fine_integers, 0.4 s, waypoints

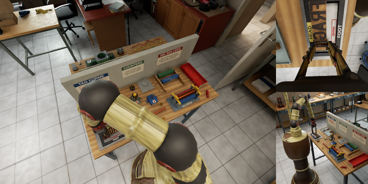R 302 412 45, -1 0 -100, -93 -36 1, 49. Base. Camera 45 193 1000, 53 -5 -85, -9 -100 0
30224,41153,4494,25896,-17707,-49,4899,0,0,0

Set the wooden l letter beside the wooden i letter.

30822,41102,4294,25905,-17711,-47,4332,6,41,-2
